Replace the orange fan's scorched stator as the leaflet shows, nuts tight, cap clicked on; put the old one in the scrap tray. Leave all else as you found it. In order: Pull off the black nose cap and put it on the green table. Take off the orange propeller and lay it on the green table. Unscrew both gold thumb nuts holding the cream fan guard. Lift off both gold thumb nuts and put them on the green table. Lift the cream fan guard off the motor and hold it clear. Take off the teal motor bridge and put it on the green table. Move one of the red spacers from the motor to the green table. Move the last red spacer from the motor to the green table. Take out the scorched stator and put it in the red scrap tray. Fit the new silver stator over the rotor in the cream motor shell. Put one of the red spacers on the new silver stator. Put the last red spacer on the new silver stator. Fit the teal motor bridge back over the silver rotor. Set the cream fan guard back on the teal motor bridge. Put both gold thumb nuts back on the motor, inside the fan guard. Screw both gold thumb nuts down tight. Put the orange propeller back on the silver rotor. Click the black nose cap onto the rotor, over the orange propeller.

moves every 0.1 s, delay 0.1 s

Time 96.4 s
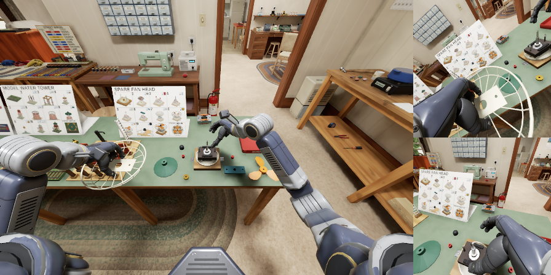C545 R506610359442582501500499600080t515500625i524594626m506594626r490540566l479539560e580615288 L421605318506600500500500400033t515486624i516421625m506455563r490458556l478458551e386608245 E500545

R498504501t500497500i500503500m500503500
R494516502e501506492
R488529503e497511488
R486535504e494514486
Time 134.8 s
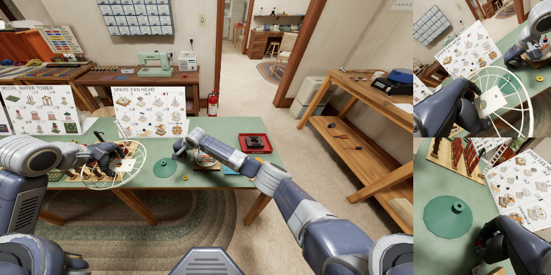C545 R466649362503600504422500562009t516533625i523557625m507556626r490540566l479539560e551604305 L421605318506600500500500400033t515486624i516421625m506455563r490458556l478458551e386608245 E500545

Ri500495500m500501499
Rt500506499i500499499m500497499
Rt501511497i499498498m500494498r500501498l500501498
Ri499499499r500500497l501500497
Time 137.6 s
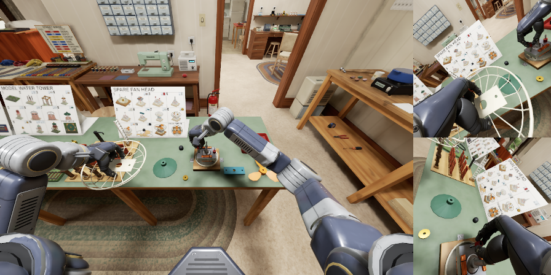C545 R489624358504600504422500563006t516534624i524555625m506555625r490543556l478542551e570600305 L421605318506600500500500400033t515486624i516421625m506455563r490458556l478458551e386608245 E500545

hold
hold
R499506501
R499511501
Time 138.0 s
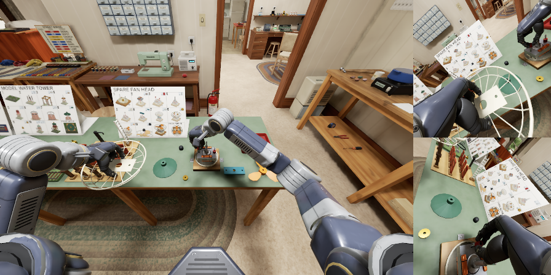C545 R489625358504600504422500563006t516534624i524555625m506555625r490543556l478542551e570601305 L421605318506600500500500400033t515486624i516421625m506455563r490458556l478458551e386608245 E500545

R499513501
R499513501
R499513501
R499512501
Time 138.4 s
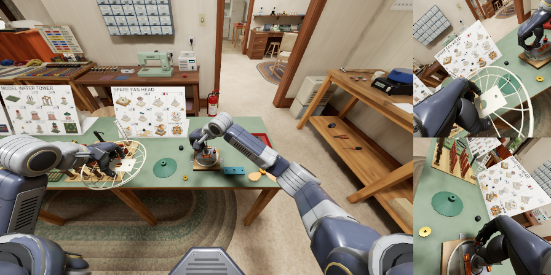C545 R489630358504600504422500563006t516534624i524555625m506555625r490543556l478542551e570603303 L421605318506600500500500400033t515486624i516421625m506455563r490458556l478458551e386608245 E500545

R499508501
hold
Rt500508498m500494497
hold
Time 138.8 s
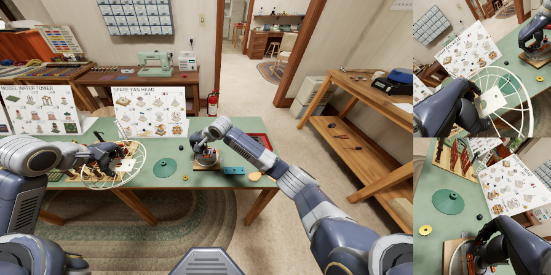C545 R489633358504600504422500563006t516534624i524555625m506555625r490543556l478542551e570604302 L421605318506600500500500400033t515486624i516421625m506455563r490458556l478458551e386608245 E500545

Rt500506499i499497499m500495498
R499502501t500503500i500499500m500499500
Rt500500499i500501500m500501500
Rt500498499i500502500m500502500
Rt500497500i500504500m500503500
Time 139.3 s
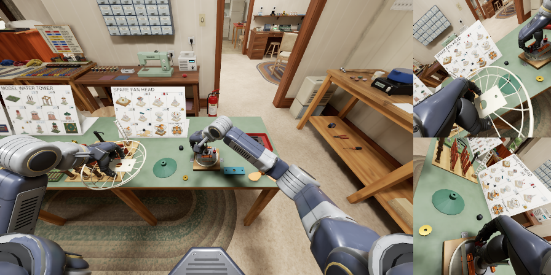C545 R489633358504600504422500563007t515533625i524555625m506556625r490543556l478542551e570605302 L421605318506600500500500400033t515486624i516421625m506455563r490458556l478458551e386608245 E500545

R499501501t500496500i500505500m500504500
R499498501t500494500i500510500m500511500r500498504l501498502
R499488501t500496500m500509500r500499504l500499503
R498479501r500498507l500498506
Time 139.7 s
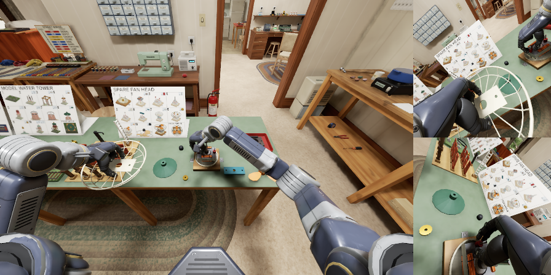C545 R489632358504600504422500563018t515528624i524562625m506562625r490542557l478541552e570604302 L421605318506600500500500400033t515486624i516421625m506455563r490458556l478458551e386608245 E500545

R498475501m500501500e504486508
R499473501r500499505l500500503
R500467498r500500502l501500502
R499464495499500500500r500500502
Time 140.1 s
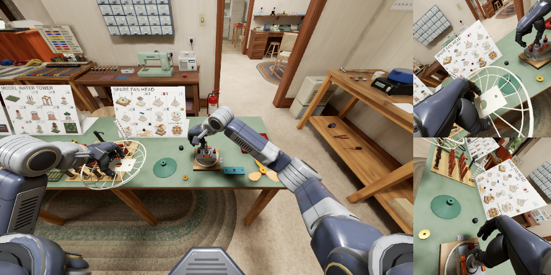C545 R489623358504600505422500563026t515526624i524567625m506568625r490540563l478539557e570599306 L421605318506600500501500400033t515486624i516421625m506455563r490458556l478458551e386608245 E500545

R499477496
Rl500500501
R499501501
R499501502
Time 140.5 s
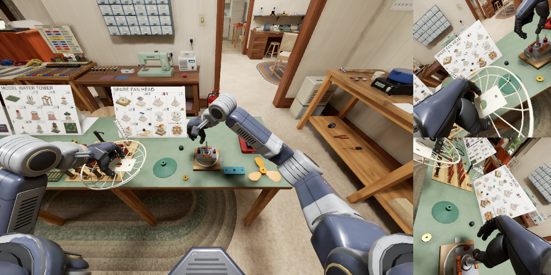C545 R489611356503600504422500563026t515526624i524567625m506567625r490540566l479539559e569594308 L421605318506600500500500400033t515486624i516421625m506455563r490458556l478458551e386608245 E500545

hold
hold
R519501494499506501500t500491500i500509500m500509500
R540502487498511503500t500486500i500514500m500514500e535515479
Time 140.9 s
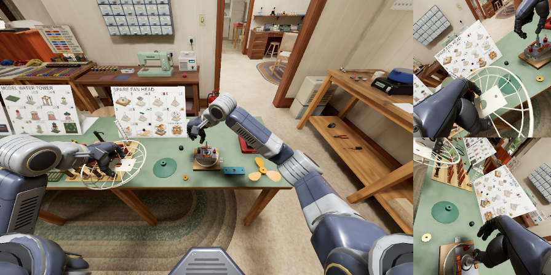C545 R489611356503600504422500563026t515526624i524567625m506567625r490540566l479539559e569594308 L421605318506600500500500400033t515486624i516421625m506455563r490458556l478458551e386608245 E500545

R548502485497513504500
R547501485497513503500
R546501485497513502500
R546502484497513502500
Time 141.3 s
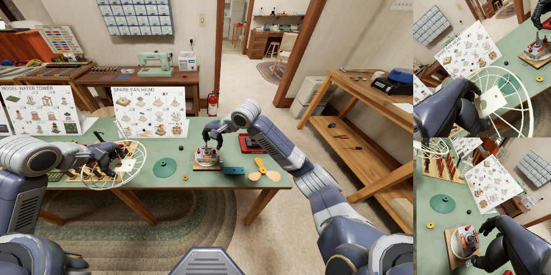C545 R506611351499600501433499574052t515513624i524580625m507581625r490540566l479539559e582601299 L421605318506600500500500400033t515486624i516421625m506455563r490458556l478458551e386608245 E500545

R546502484497513503500e527516466
R545502485497513503500e524514466
R538506488497513503500
R527510492497514503500
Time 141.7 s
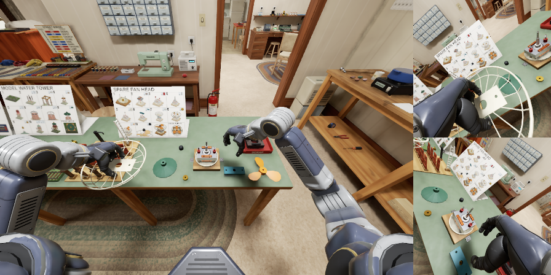C545 R529611343493600498451499587054t515512624i524581625m507581625r490540566l479539559e593608285 L421605318506600500500500400033t515486624i516421625m506455563r490458556l478458551e386608245 E500545

R514516496498516503500
R504521499498516504500
R500524501498516504500
R500524501499517504500
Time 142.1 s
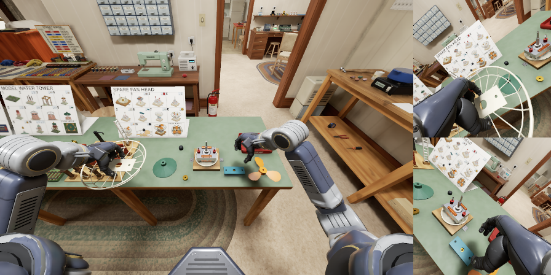C545 R537616340488599497470499595054t515512624i524581625m507581625r490540566l479539559e593616275 L421605318506600500500500400033t515486624i516421625m506455563r490458556l478458551e386608245 E500545

R500525501499516504500
R499526501499514504500e487518474
R499530501500509502500e487517471
R499532501500503500500
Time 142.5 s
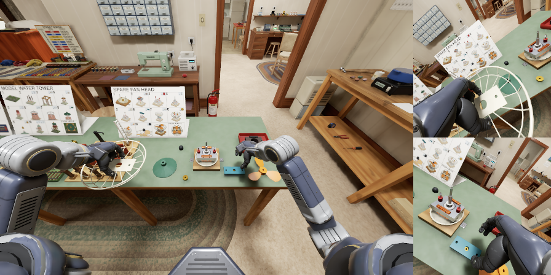C545 R537628340479598499497500600054t515512624i524581625m507581625r490540566l479539559e587624266 L421605318506600500500500400033t515486624i516421625m506455563r490458556l478458551e386608245 E500545

R499521501
R498507501
hold
hold
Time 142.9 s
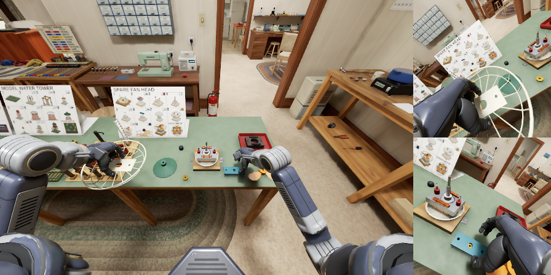C545 R537637340479598500500500600054t515512624i524581625m507581625r490540566l479539559e583628259 L421605318506600500500500400033t515486624i516421625m506455563r490458556l478458551e386608245 E500545

R493510501
R487518500500501500500
R489519500
R494516501
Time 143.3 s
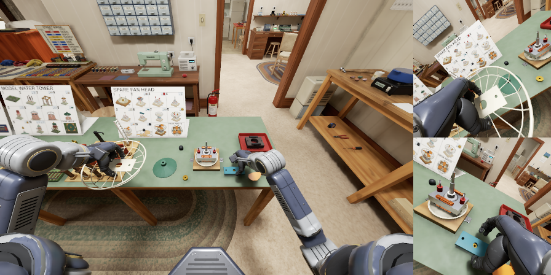C545 R534641340479598500500500600054t515512624i524581625m507581625r490540566l479539559e581630257 L421605318506600500500500400033t515486624i516421625m506455563r490458556l478458551e386608245 E500545

R497514501
R499512501
R499507502
hold
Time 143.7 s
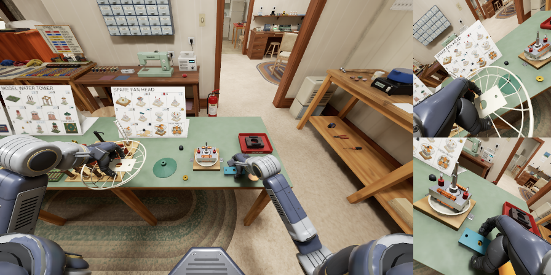C545 R533647340479598500500500600054t515512624i524581625m507581625r490540566l479539559e577632253 L421605318506600500500500400033t515486624i516421625m506455563r490458556l478458551e386608245 E500545

hold
R499501501
hold
Rt500505500i500496500m500496500
Rt500506500i500495500m500495500
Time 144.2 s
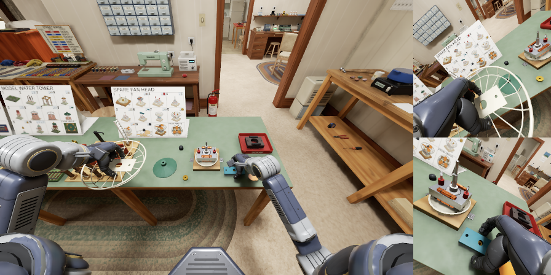C545 R533647340479598500500500600054t515512624i524581625m507581625r490540566l479539559e577633253 L421605318506600500500500400033t515486624i516421625m506455563r490458556l478458551e386608245 E500545

Ri500495500m500495500
Rt500504500i500495500m500495500
Rt500504500i500495500m500495500
Ri500495500m500495500
